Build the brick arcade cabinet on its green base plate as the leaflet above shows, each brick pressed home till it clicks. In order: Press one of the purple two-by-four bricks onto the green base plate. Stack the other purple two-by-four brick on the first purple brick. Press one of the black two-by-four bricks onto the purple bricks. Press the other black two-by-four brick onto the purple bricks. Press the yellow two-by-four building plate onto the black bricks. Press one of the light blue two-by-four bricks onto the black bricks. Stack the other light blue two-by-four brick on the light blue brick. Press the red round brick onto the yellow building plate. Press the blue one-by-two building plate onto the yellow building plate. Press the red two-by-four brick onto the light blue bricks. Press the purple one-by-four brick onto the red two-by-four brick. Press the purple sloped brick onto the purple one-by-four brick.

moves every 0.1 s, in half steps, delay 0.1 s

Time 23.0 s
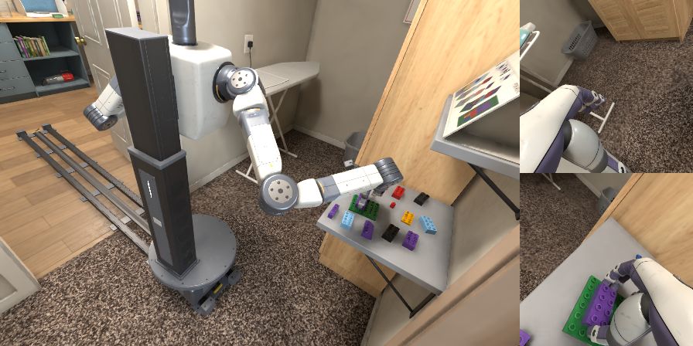C537 R606644415499600500549500587057t515511624i523583625m506583625r490543556l478542551e520607370 L413655559500600500405500468096t515512623i521394624m504394625r487393622l472396602e339625493

R500522500
R500528500
R500534498
R500532498
R500532498
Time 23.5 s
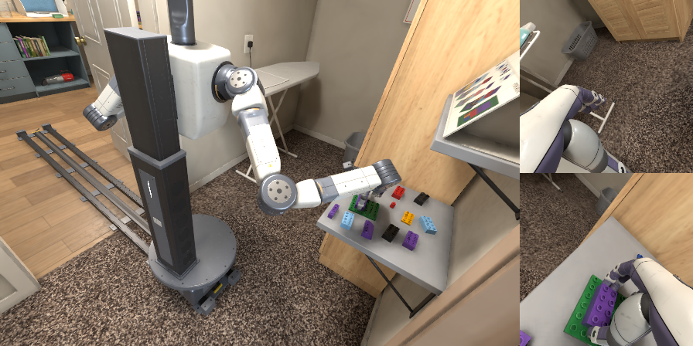C537 R606646415500600500549499587057t515510624i523582625m506582624r490543556l478542551e520607370 L413655559500600500405500468096t515512623i521394624m504394625r487393622l472396602e339625493

hold
R499530496
R499520496
R499512496
R500508498
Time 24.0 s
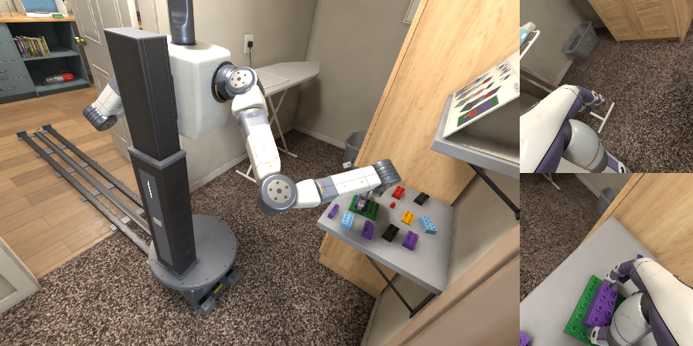C537 R606646416500600500549500587057t515509624i523581625m506581624r490543556l478542551e520607370 L413655559500600500405500468096t515512623i521394624m504394625r487393622l472396602e339625493

R500504498
hold
R500504498
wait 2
Rt501523497i500489499m500490498
R500502498t501500500i500499500m500499500
R500500498t500498500i500502500m500502500
R500494498t500496500i500504500m500504500
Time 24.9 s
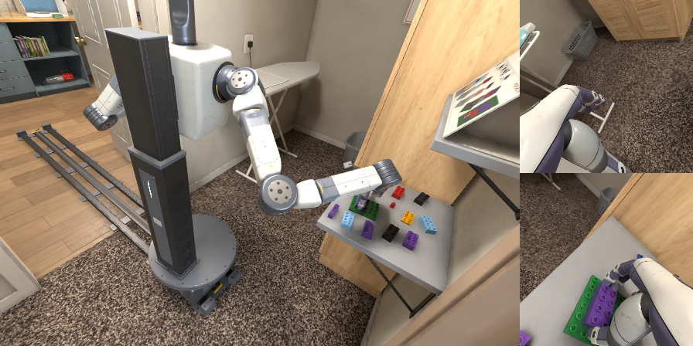C537 R606645415500600501549500587059t515508624i523582625m506582624r490543556l478542551e520607370 L413655559500600500405500468096t515512623i521394624m504394625r487393622l472396602e339625493

R500472498t500490499i500511500m500511500r500499502l500499501
R503448495t500485499i500517500m500517500r500497503l501497503
R515430474500504500500t500490500i500510500m500510501r500499505l500499504
R530428451500508500500t500497500r500499504l500499503e525488503
R550450426500510500500l501499506e535492511
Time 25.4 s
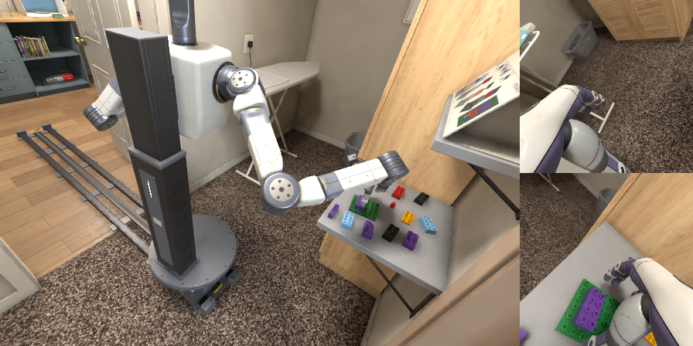C537 R607636413499600500550500587090t515494624i523598625m506598625r490541559l478540553e521604369 L413655559500600500405500468096t515512623i521394624m504394625r487393622l472396602e339625493

R565482412500512500500t500502500r500499505e541484510
R572506405498514500500e545474509
R572518407498512498500t500501500r500500502e550470512
R571528413498510498500r500500502
R569538420498508498500r500500501
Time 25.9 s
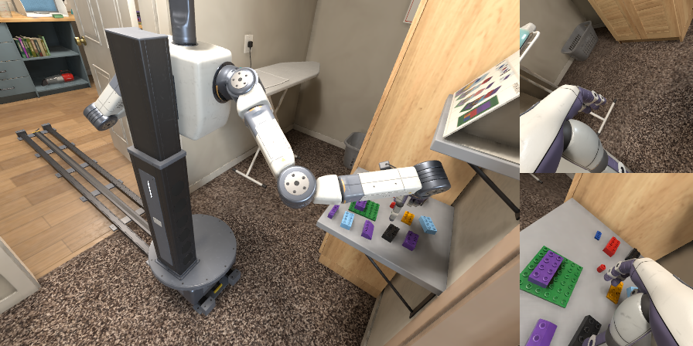C537 R623631390499600501559500581087t515496624i523597625m506597625r490540565l479539559e533599372 L413654559500600500405500468096t515512623i521394624m504394625r487393622l472396602e339625493

R552546438
R534544460
R516528480
hold
hold
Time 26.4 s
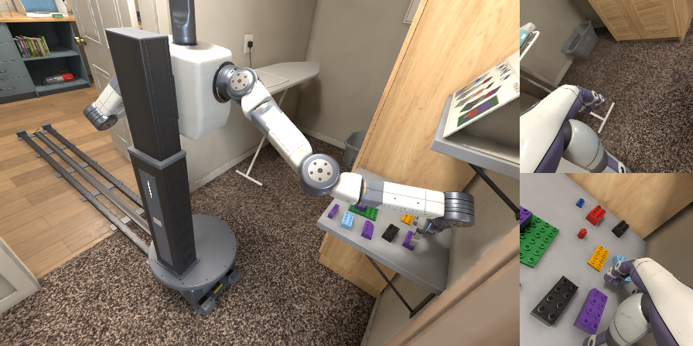C537 R635640376500600500561500579086t515496624i523597625m506597625r490540566l479539559e545593378 L413655559500600500405500468096t515512623i521394624m504394625r487393622l472396602e339625493

hold
R500514500t500507500i501494500m500495500
R500524502500502500500
R500528502t500507500i500494500m500495500
R500522502t500507500i500494500m500495500
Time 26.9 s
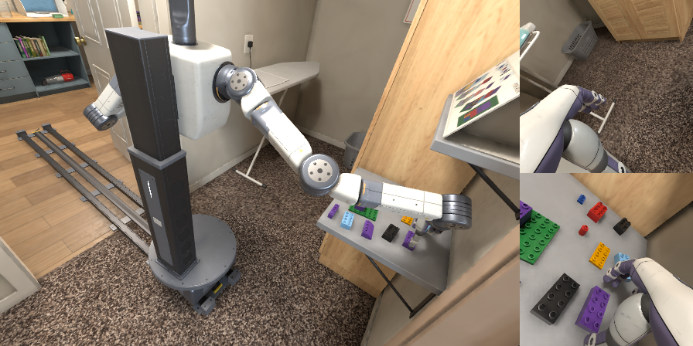C537 R635643376500600500562500579077t515501624i524592625m506593625r490540566l479539559e545594378 L413655559500600500405500468096t515512623i521394624m504394625r487393622l472396602e339625493

R500514500t500507500i500494500m500495500
R500508500t500506500i500494500m500495500
Rt500505500i500494500m500495500
Rt500501500i500499500m500495500
Rm500495500
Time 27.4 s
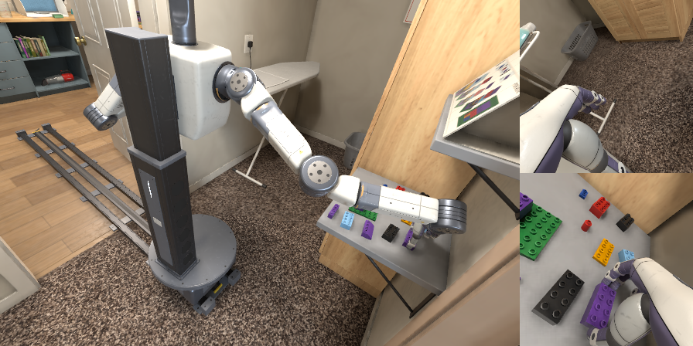C537 R635647377500600500562500578062t515509624i524585625m506586625r490540566l479539559e545596379 L413655559500600500405500468096t515512623i521394624m504394625r487393622l472396602e339625493

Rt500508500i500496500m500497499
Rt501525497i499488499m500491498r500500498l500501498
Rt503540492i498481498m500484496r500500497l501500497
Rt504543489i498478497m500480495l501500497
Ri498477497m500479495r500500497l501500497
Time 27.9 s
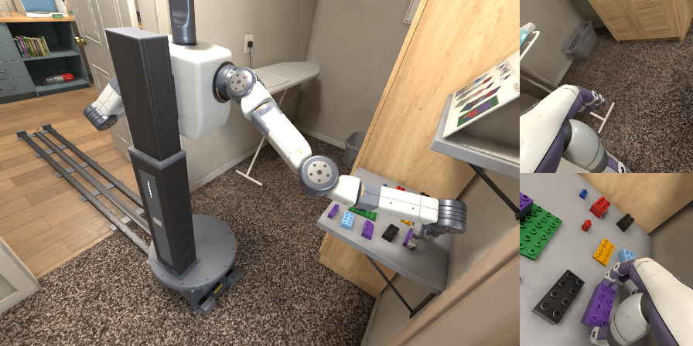C537 R635647377500600500562500578058t515511624i524584625m506584625r490540564l479539557e545596379 L413655559500600500405500468096t515512623i521394624m504394625r487393622l472396602e339625493

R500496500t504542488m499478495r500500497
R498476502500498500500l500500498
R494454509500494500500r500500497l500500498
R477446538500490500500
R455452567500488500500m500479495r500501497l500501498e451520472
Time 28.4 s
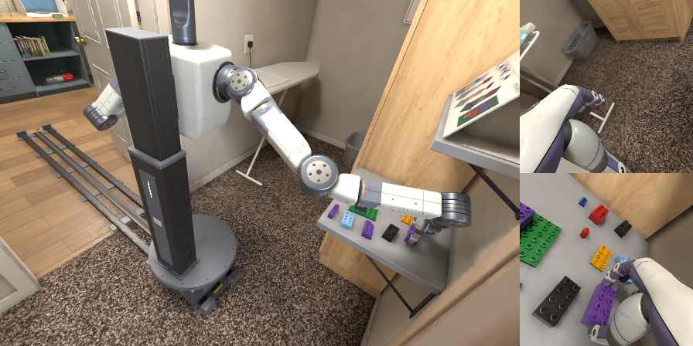C537 R634640378500600500560500580057t515512625i523584625m505584625r490540559l479539554e545594378 L413655559500600500405500468096t515512623i521394624m504394625r487393622l472396602e339625493

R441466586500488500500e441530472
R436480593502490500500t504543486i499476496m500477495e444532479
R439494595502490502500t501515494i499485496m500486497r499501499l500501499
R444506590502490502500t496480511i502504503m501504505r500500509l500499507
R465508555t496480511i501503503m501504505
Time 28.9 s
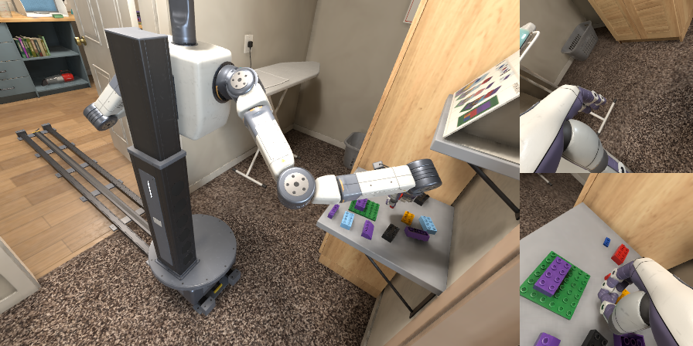C537 R618634401501600499551500586000t518553614i522560623m506557620r490541557l478541552e531601372 L413655559500600500405500468096t515512623i521394624m504394625r487393622l472396602e339625493

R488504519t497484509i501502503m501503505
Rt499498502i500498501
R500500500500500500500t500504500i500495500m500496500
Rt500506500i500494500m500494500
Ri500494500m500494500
